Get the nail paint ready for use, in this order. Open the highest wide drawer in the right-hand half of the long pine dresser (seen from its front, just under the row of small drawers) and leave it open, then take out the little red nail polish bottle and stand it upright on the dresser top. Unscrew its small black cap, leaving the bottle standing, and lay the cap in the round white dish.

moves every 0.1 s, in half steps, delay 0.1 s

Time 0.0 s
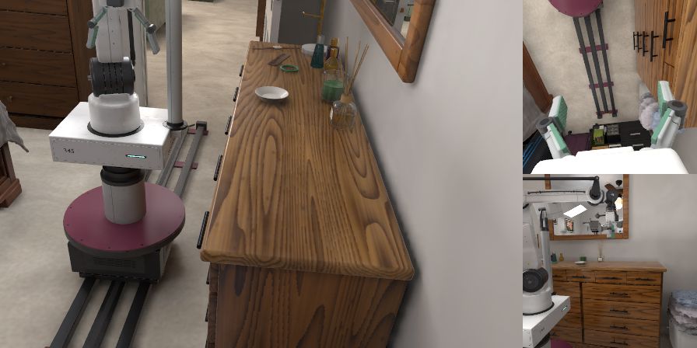C531 R429580514500600500600500498126e384526634

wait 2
R496500498 B500500502
R494500498500502500500 B500500503
R490500497 B500500505
R488500495500504500500 B500500506
R486500495500504500500 B500500508
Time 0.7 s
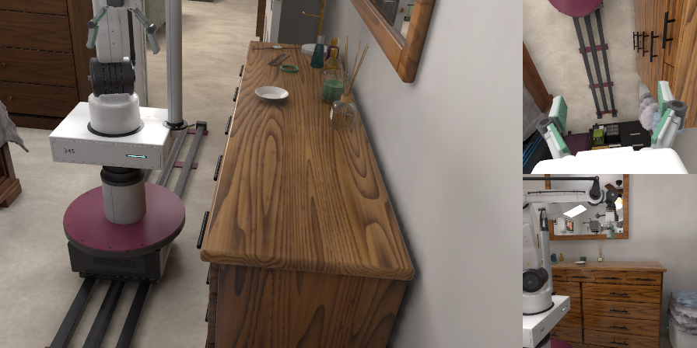C531 R429580514500600500600500498126e384526634

R481500493500504500500 B500500510
R477500492500506500500 B500500511
R473500490500506500500 B500500512
R471500490500508500500 B500500513
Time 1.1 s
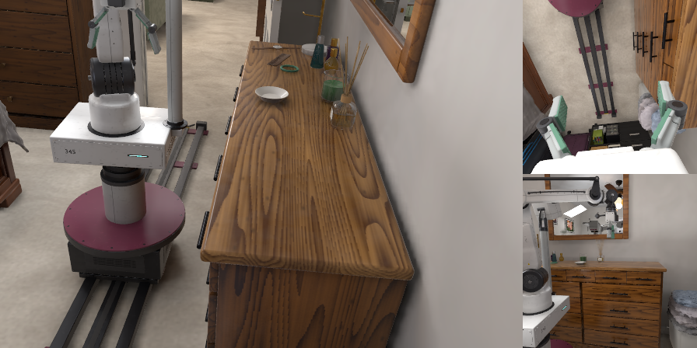C531 R430580514500600500600500498126e385526634

R469500490500508500500 B500500515
R467500489500508500500 B500500517
R465500487500508500500 B500500518
R463500487500510500500 B500500518
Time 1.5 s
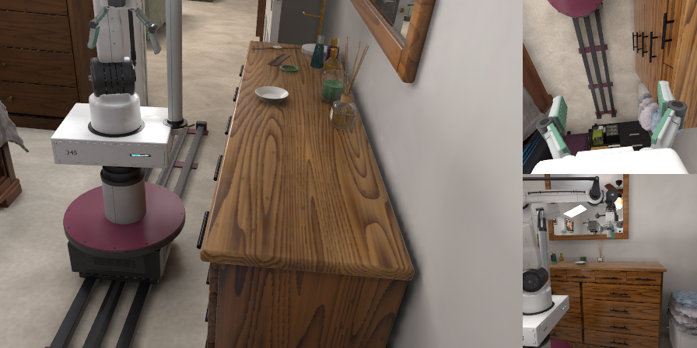C531 R430580515500600500600500498126e385526634

R459500485500510500500 B500500519
R457500485500510500500 B500500520
R455500484500510502500 B500500521
R453500484500512502500 B500500522
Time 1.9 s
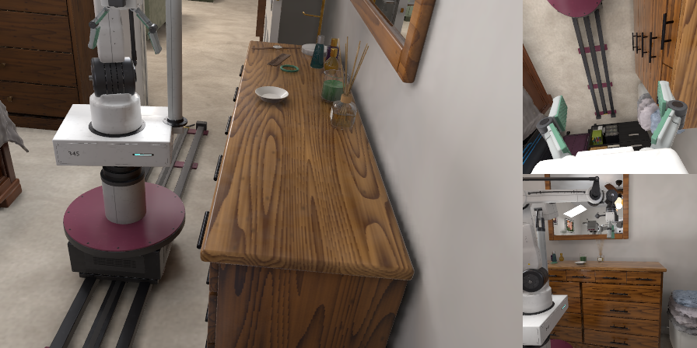C531 R430580515500600500600500499126e385526634

R451500484500512502500 B500500523
R451500484500512500500 B500500524
R449500484500512500500 B500500524
R448500482498514500500 B500500524
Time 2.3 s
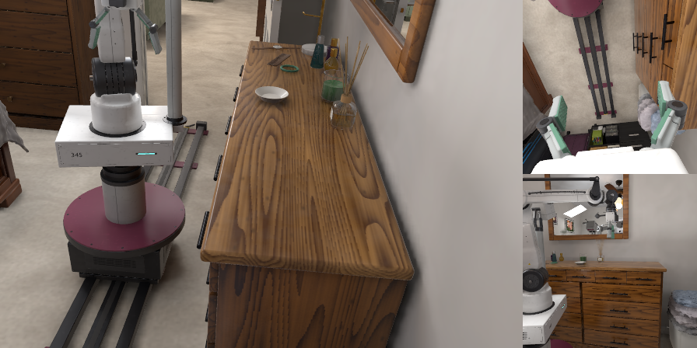C531 R430580515500600501600500499126e386526634

R448500482498514500500 B500500524
R448500482500514500500 B500500525
R446500482500512500500 B500500525
R446500482500512500500 B500500524
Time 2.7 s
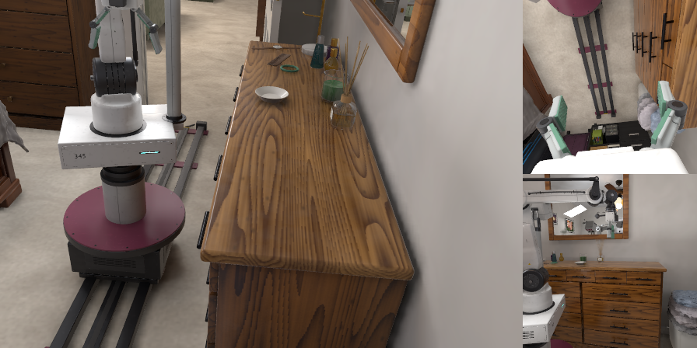C531 R431580515500600500600500498126e386526635

R446500482500512502500 B500500524
R448500482500512502500 B500500524
R448500482500514502500 B500500524
R450500482500514500500 B500500523
